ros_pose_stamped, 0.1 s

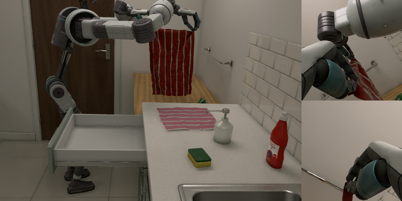R 768 -390 1336, 37 -17 -91, 84 -36 41, 0, tips 22 52 152, 30 69 154, 6 69 153. L 493 -273 1333, 50 -27 -82, -73 39 -57, 0, tips 22 -53 151, 30 -67 153, 6 -67 154. Base. Camera -367 -2105 1503, 41 85 -33, 91 -42 5
right_pose: {position: {x: 0.7683, y: -0.3896, z: 1.3359}, orientation: {x: 0.817, y: 0.537, z: 0.113, w: 0.175}}
right_gripper: {position: 0.0000}
right_thumb: {thumb_x: 0.0216, thumb_y: 0.0518, thumb_z: 0.1516}
right_index: {index_x: 0.0296, index_y: 0.0693, index_z: 0.1537}
right_middle: {middle_x: 0.0061, middle_y: 0.0692, middle_z: 0.1528}
left_pose: {position: {x: 0.4927, y: -0.2727, z: 1.3325}, orientation: {x: -0.491, y: 0.819, z: -0.254, w: 0.153}}
left_gripper: {position: 0.0000}
left_thumb: {thumb_x: 0.0218, thumb_y: -0.0532, thumb_z: 0.1512}
left_index: {index_x: 0.0298, index_y: -0.0674, index_z: 0.1530}
left_middle: {middle_x: 0.0055, middle_y: -0.0673, middle_z: 0.1537}
base: {forward: 0.0000, left: 0.0000, turn_left: 0.000}

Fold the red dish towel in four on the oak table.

right_pose: {position: {x: 0.7525, y: -0.4064, z: 1.3154}, orientation: {x: 0.820, y: 0.538, z: 0.108, w: 0.162}}
right_thumb: {thumb_x: 0.0221, thumb_y: 0.0576, thumb_z: 0.1496}
right_index: {index_x: 0.0294, index_y: 0.0639, index_z: 0.1518}
right_middle: {middle_x: 0.0061, middle_y: 0.0685, middle_z: 0.1525}
left_pose: {position: {x: 0.4758, y: -0.2886, z: 1.3129}, orientation: {x: -0.492, y: 0.823, z: -0.241, w: 0.147}}
left_thumb: {thumb_x: 0.0229, thumb_y: -0.0582, thumb_z: 0.1496}
left_index: {index_x: 0.0294, index_y: -0.0638, index_z: 0.1522}
left_middle: {middle_x: 0.0058, middle_y: -0.0651, middle_z: 0.1526}
base: {forward: -0.0001, left: 0.0001, turn_left: 0.000}
